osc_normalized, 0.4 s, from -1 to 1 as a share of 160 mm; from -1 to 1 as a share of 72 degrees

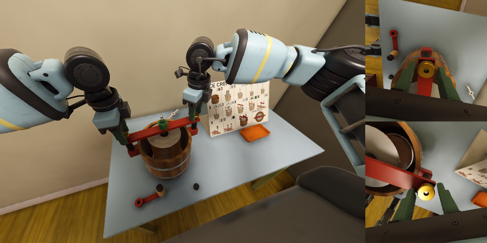R 518 -175 242, 0 -1 -100, 66 -75 1, 42. L 491 81 245, 0 -1 -100, 100 -5 0, 41. Base. Head -18 45. Camera 200 -24 551, 67 -21 -71, -30 -95 0

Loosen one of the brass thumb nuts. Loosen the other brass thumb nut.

[0.000, 0.000, 0.000, 0.000, -0.003, -0.662, 0.24, 0.000, 0.000, 0.000, 0.005, -0.001, -0.665, 0.25, 0.000, 0.000, 0.000, 0.000, 0.000]
